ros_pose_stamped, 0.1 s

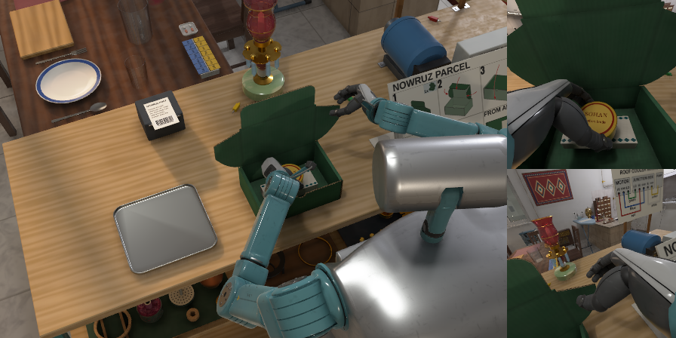R 624 -142 216, 53 58 -62, 73 -68 -1, 40, tips 15 19 124, 21 74 126, 4 74 125. L 566 29 73, 19 -54 -82, -94 -33 0, 71, tips 15 0 124, 21 -86 125, 4 -85 125. Base. Camera -350 465 1367, 59 -22 -78, -39 -92 -4
right_pose: {position: {x: 0.6241, y: -0.1421, z: 0.2164}, orientation: {x: -0.824, y: -0.359, z: -0.399, w: 0.178}}
right_gripper: {position: 0.0401}
right_thumb: {thumb_x: 0.0152, thumb_y: 0.0191, thumb_z: 0.1243}
right_index: {index_x: 0.0210, index_y: 0.0740, index_z: 0.1256}
right_middle: {middle_x: 0.0042, middle_y: 0.0745, middle_z: 0.1251}
left_pose: {position: {x: 0.5657, y: 0.0286, z: 0.0730}, orientation: {x: 0.779, y: -0.551, z: 0.244, w: 0.174}}
left_gripper: {position: 0.0706}
left_thumb: {thumb_x: 0.0151, thumb_y: 0.0001, thumb_z: 0.1245}
left_index: {index_x: 0.0210, index_y: -0.0859, index_z: 0.1254}
left_middle: {middle_x: 0.0037, middle_y: -0.0851, middle_z: 0.1254}
base: {forward: 0.0000, left: 0.0000, turn_left: 0.000}

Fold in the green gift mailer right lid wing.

right_pose: {position: {x: 0.6275, y: -0.1397, z: 0.1934}, orientation: {x: -0.824, y: -0.359, z: -0.401, w: 0.178}}
right_gripper: {position: 0.0400}
right_thumb: {thumb_x: 0.0153, thumb_y: 0.0183, thumb_z: 0.1251}
right_index: {index_x: 0.0210, index_y: 0.0733, index_z: 0.1254}
right_middle: {middle_x: 0.0043, middle_y: 0.0746, middle_z: 0.1251}
left_pose: {position: {x: 0.5665, y: 0.0279, z: 0.0570}, orientation: {x: 0.779, y: -0.551, z: 0.246, w: 0.174}}
left_gripper: {position: 0.0560}
left_thumb: {thumb_x: 0.0162, thumb_y: -0.0193, thumb_z: 0.1250}
left_index: {index_x: 0.0205, index_y: -0.0705, index_z: 0.1243}
left_middle: {middle_x: 0.0040, middle_y: -0.0791, middle_z: 0.1243}
